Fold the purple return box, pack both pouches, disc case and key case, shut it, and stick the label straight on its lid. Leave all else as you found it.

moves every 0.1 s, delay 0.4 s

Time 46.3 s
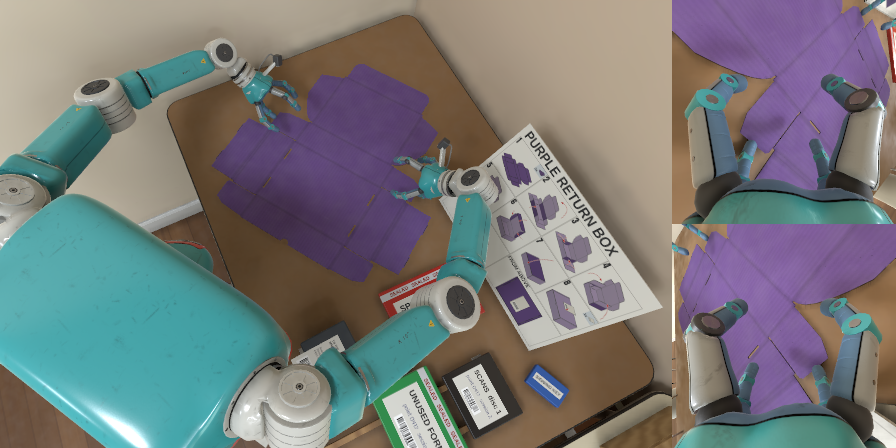C570 R548741370444568547552574457105t500444623i556500623m500562622r444500623e550687280 L467741419567568471562426473104t500557623i557500623m500440623r443500623e379688386

Rm500474501 Lm500525500
Rm500474501 L507496494m500525500
R493493502503499504500m500473501 L508491492497501495500m500525500
R493488502504499506500m500473501 L510485491496502494500m500525500
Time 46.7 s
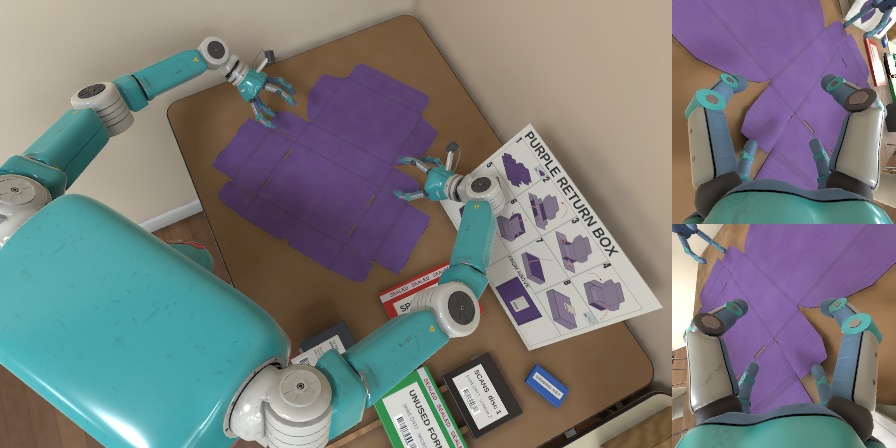C570 R549738369439561551547579461103t500444623i556500623m500561622r444500623e550688279 L465739419573561469556421475103t500557623i557500623m500441623r443500623e376690386

R491486503505499506500m500473501 L511483490496501493500
R489486504504499505500 L511484490
R487486505m500474500 L512486490497501495500m500526500
R486487506 L513488489
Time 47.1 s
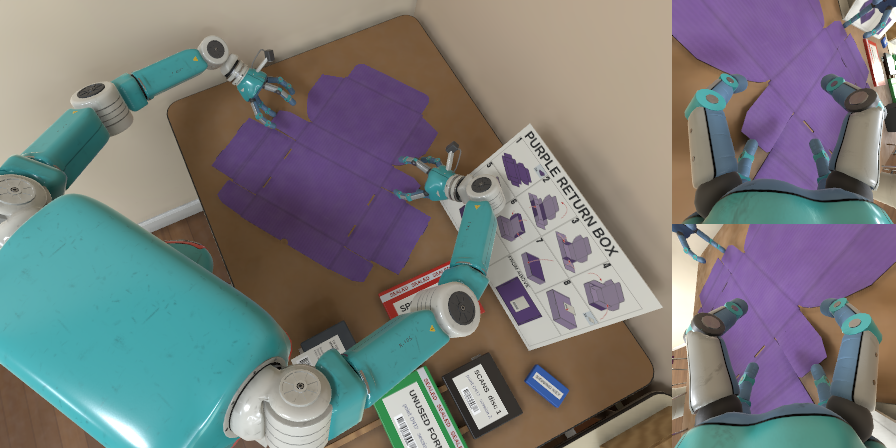C570 R550737369439560551547580462102t500444624i556500623m500559622r444500623e550687279 L465738419573560468555420476102t500557623i557500623m500442623r443500623e376689386

R488494506 L511494491m500518501
Rm500496502 L507500495m500503502
Rm500507503 Lm500491503
Rm500516504 Lm500483504
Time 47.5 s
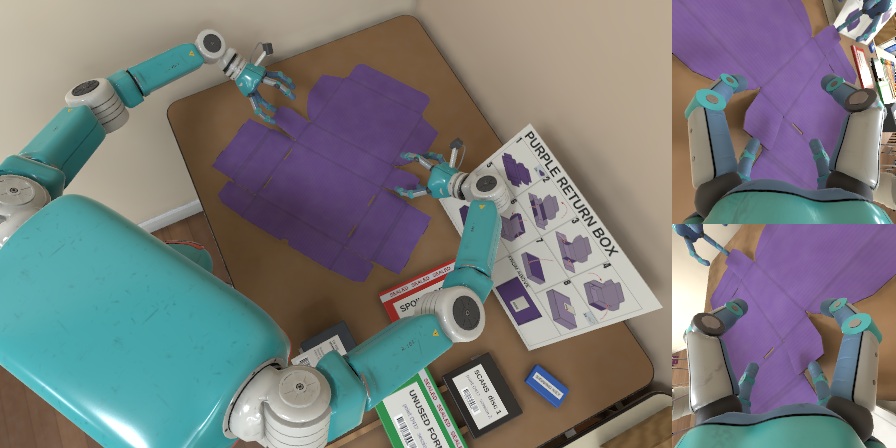C570 R549731369437558552545582464094t500444624i556500623m500551623r444500623e552686277 L466731418575558467553418477094t500557623i557500623m500450622r443500623e375688387

Rm500522504 Lm500477503
Rm500526503 Lm500473502
Rm500530501 Lm500469501
R495504501m500532499 Lm500468500
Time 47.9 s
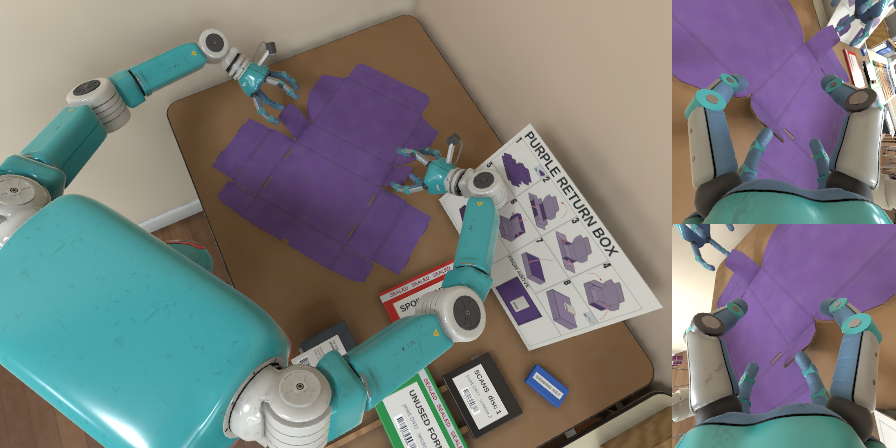C570 R547729370436556553543583465072t500444623i556500623m500529622r444500623e552686277 L469729416576555465550416478073t500557623i557500623m500471621r443500623e375688387

Rm500512498 Lm500486498
R501496498m500500499 L498497499m500501499
R503493497499500499500m500495500 L495495502501499501500m500506500
R505491498497500497500 L492495506503499504500
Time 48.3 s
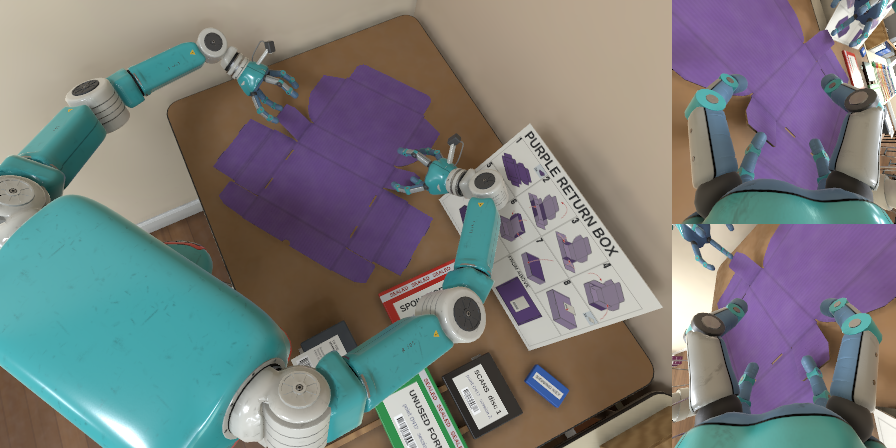C570 R547729370436555553543583465084t500443623i556500623m500541625r444500623e552686277 L469728416576555466550416478084t500557623i557500623m500460623r443500623e375688386

R506494497495500493500 L492497506504499508500
R506503495493500490500 L492503504505500511500
R507518496491501488500 L494517504506500513500
R504530498490500488500 L496530504506500514500
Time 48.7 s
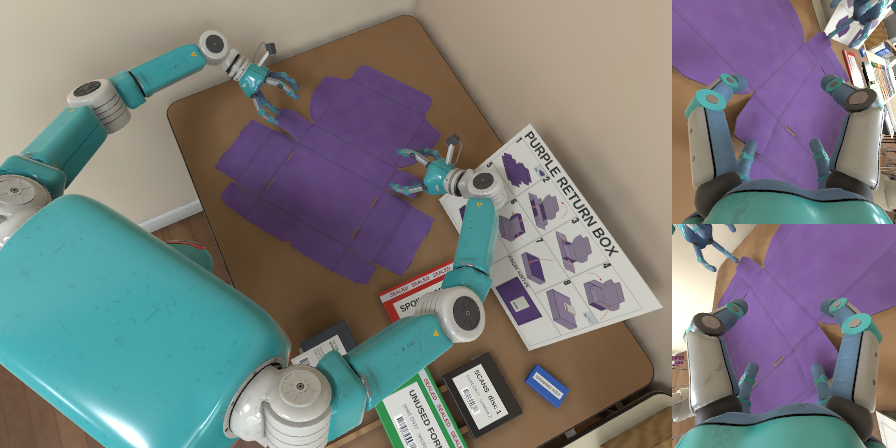C570 R547729370435556552543583465102t500444623i556500623m500559623r444500623e552686277 L469729416576555466550416478103t500557623i557500623m500441623r443500623e375688387

R498530501491500489500 L502530500506500514500
R494523504492500489500 L507523495506500513500
R491513505493500491500 L510513493505500510500
R490505506495500494500 L510505494503500507500
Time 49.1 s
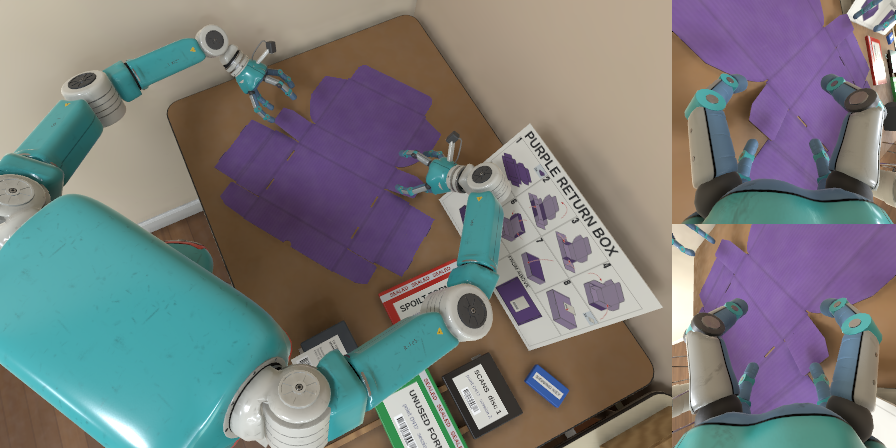C570 R550732368444569546553572456100t500444623i556500623m500557623r444500623e553682278 L465732419567568471563427472101t500557623i557500623m500443623r443500623e375684388

R489501507497500496500 L510501494502500504500
R491500505 L508500494501500502500
R494499502500500499500 L505500495501500501500
R498499500
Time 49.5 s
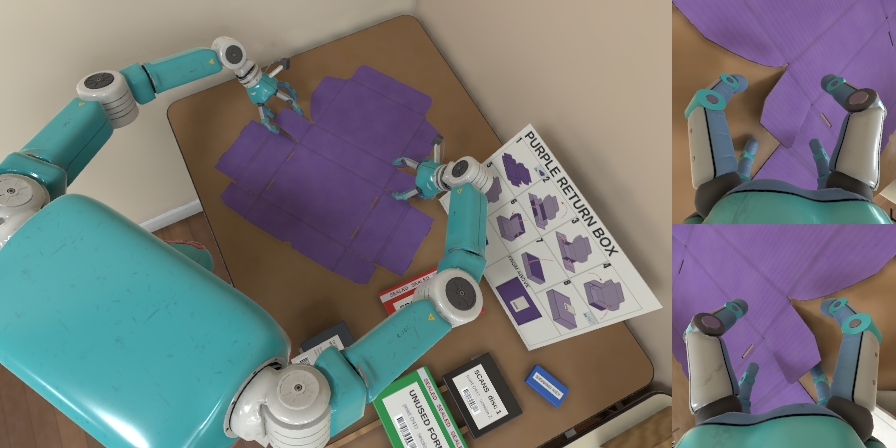C570 R548743370456582536563557448100t500444623i556500623m500557623r444500623e550682284 L467744418553582477575442467101t500557623i557500623m500443623r443500623e383683388

L500499499
hold
R499498500 L500499499
R496499501499500499500 L503499497500500501500
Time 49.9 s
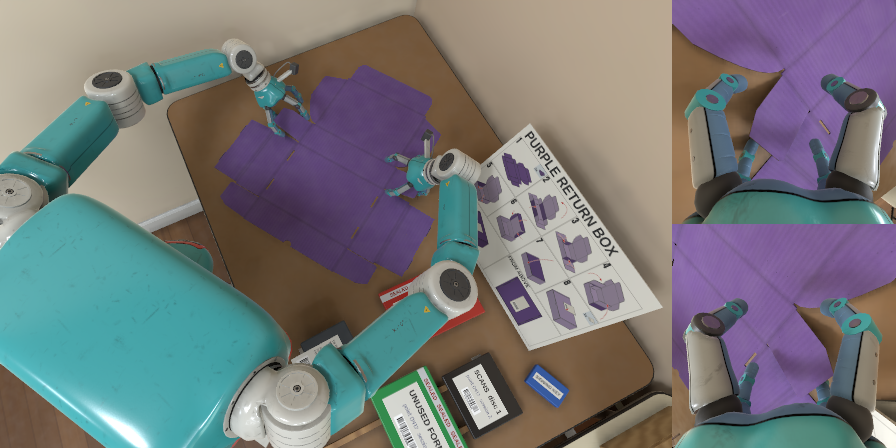C570 R545744372459584534566553447100t500444623i556500623m500557623r444500623e548682286 L471744416549585479577447466100t500557623i557500623m500443623r443500623e387682387

R491499504498500498500 L508499494501500503500
R485498508497500497500 L514498491502500504500
R481495511497500496500 L517494489502500504500
R481488511498500497500 L517487489501500503500
R483482509i499500500r501500500 L515482490i498500500m500502500r502500500
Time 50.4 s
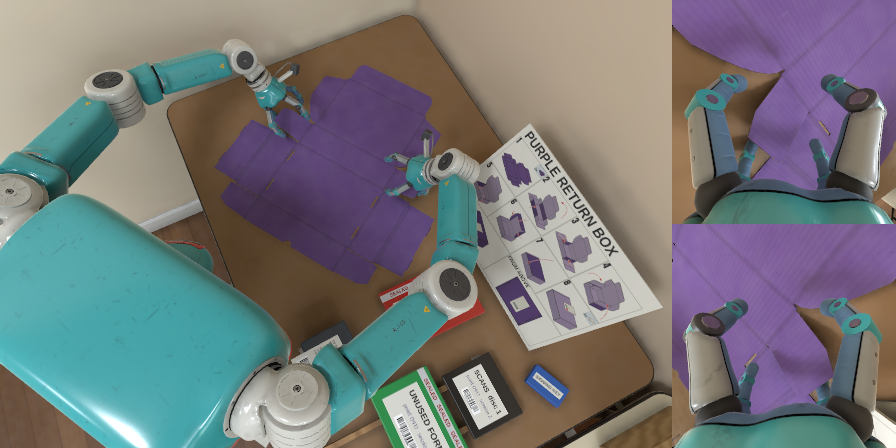C570 R544744372459585533566553446100t500444623i556500623m500557623r444500623e548681287 L471744416548585479578447466100t500557623i557500623m500443623r443500623e387682387

R484482508t500505500i492500501m500491501r508500501 L515481489500500499500t500495501i491500501m500509501r509500501
R485484507502500502500t500506500i490500501m500489501r510500501 L514483490499500497500t500494501i489500501m500511501r511500501
R487485506504500505500t500506500i491500500m500490500r509500500 L510486492497500494500t500493500i490500500m500511500r510500500
R490487504506500508500t500505500i492500500m500490500r508500500 L508488493496500491500t500494500i491500500m500511500r509500500
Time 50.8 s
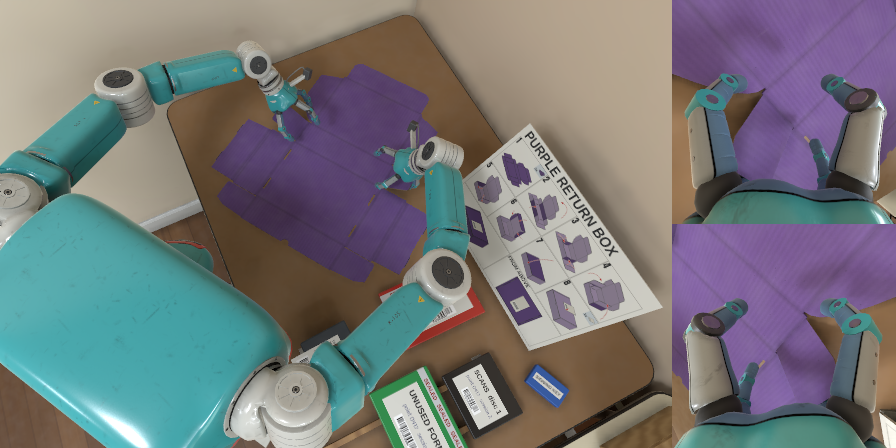C570 R537742377463588530568547444101t500444623i556500623m500558623r444500623e545679291 L478742412543588481581453465101t500557623i557500623m500442623r443500623e394679386

R492489503508500509500t500507500i491500499m500489500r509500499 L506490494495500489500t500492499i491500499m500512499r509500499
R491491503508500510500i494500499m500491499r506500499 L507491494495500488500i494500499m500509499r506500499
R490495504509500511500t500506499i494500499m500491499r506500499 L508495493495500487500t500501500i506500500m500498500r494500500
R489499505509500511500t500500499i504500500m500502500r496500500 L509499492494500487500t500501500i505500500m500497500r495500500
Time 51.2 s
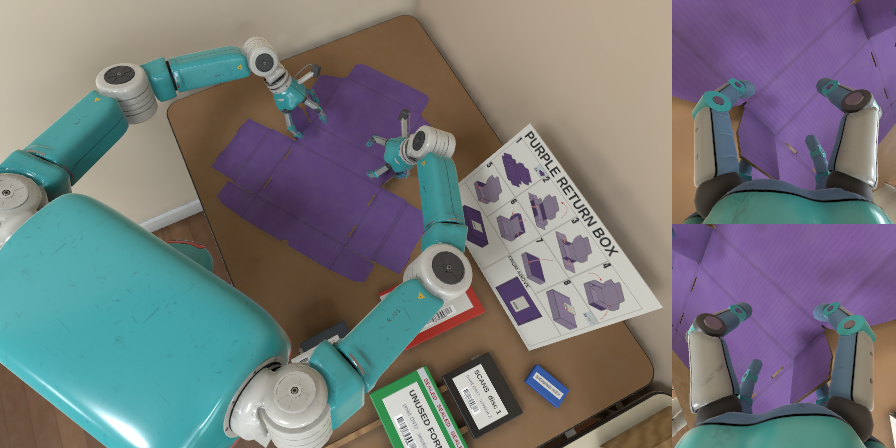C570 R531735380461586532567551446089t500449623i548500624m500551624r452500624e545677292 L484735408547586479579449466089t500551624i547500624m500449623r453500624e395677386

R489503504508500510500t500498500m500502500 L509504492495500489500
R489506505507500508500t500500501i499500500m500499500r501500500 L509507492496500490500t500495500i496500500m500505500r504500500
R489510504506500507500t500509499i487500498m500488498r513500498 L509510493497500492500t500495500
R490512504505500506500t500522495i469500491m500470492r531500491 L508512493497500494500t500495500i496500500r504500500
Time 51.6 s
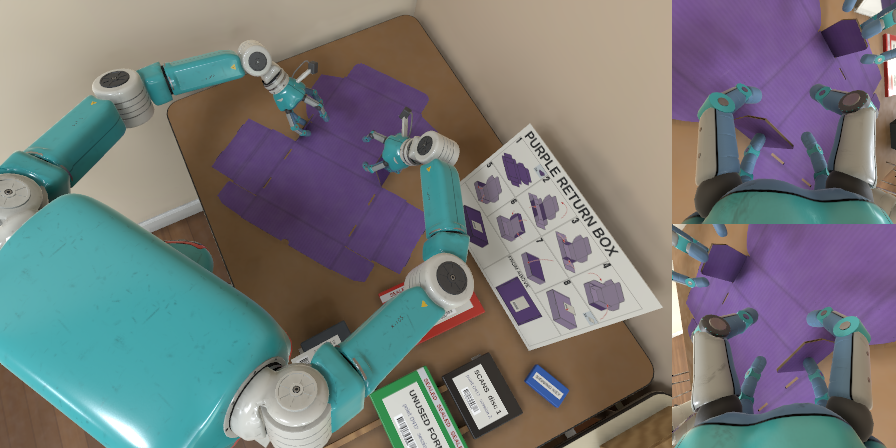C570 R527732382448575542558567453073t500456623i540500623m500543623r460500623e546681289 L488732405561574473568433470074t500545623i541500623m500457623r459500623e392682386

R493514503503500504500t500532488i458500480m500457481r542500480 L506513495498500495500t500495499i493500499m500507499r507500499
R495513502502500502500t500494501i511500502m500509502r490500502 L504513496499500496500t500488498i482500496m500517497r518500496
R496510501502500502500t500483505i525500508m500527508 L502510497499500498500t500500501i501500500m500500501r499500500
R498506500m500537510 L501506498499500499500t500504501
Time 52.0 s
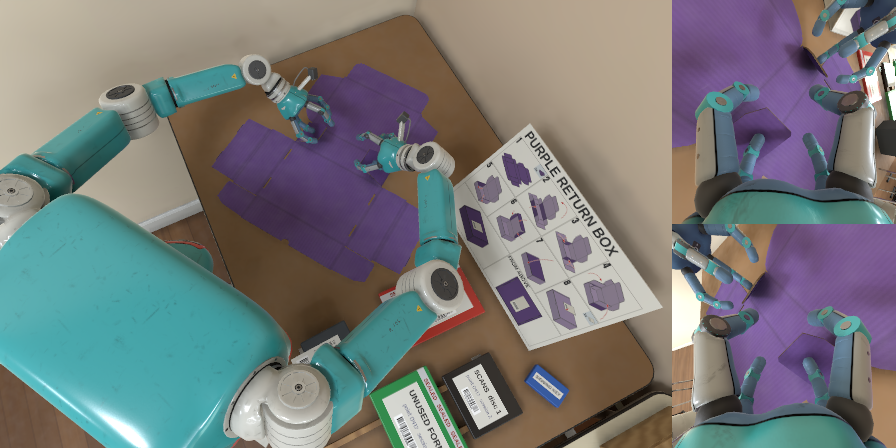C570 R523734385440564549549577460074t500456623i541500623m500543623r459500623e543688288 L492734402571563469558423475074t500543623i543500623m500456623r457500623e392689383

Rm500526502 Li509500502m500490502r491500502
Rm500517500r495500501 L499500500t500502500m500492501
R499500499 Lm500494500
R500501499m500511499 Lm500495500
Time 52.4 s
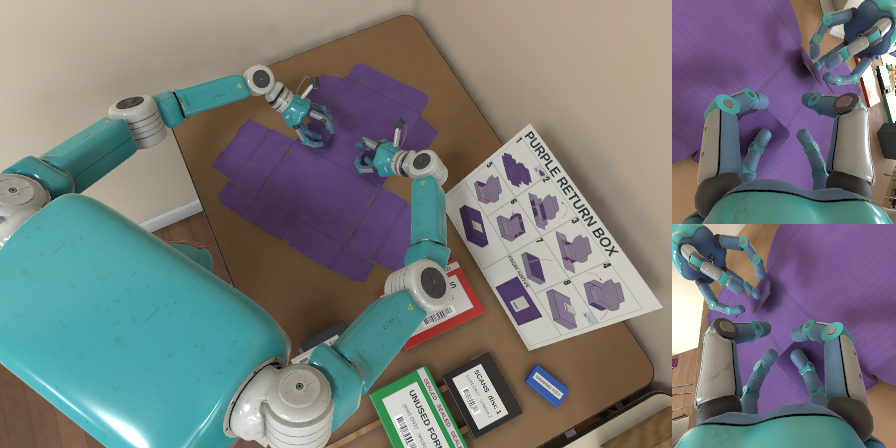C570 R520741386437557552544582464047t500467622i527500621m500528621r473500621e539692290 L494741401575558467553418477052t500534622i531500621m500469622r469500621e395693380

Rm500510500 Lm500495500
R500500499t500494500i506500500m500515499r494500500 L500498500t500505500i505500500m500490500r495500500
R501493498499500499500t500486500i514500500m500525497r486500500 L499492500501500501500t500513500i513500500m500479499r487500500
R503484498498500497500t500484500i516500500m500530495r484500500 L498483501502500503500t500516500i516500500m500473498r484500500
R507473496496500495500m500526495 L494471504503500505500m500476497
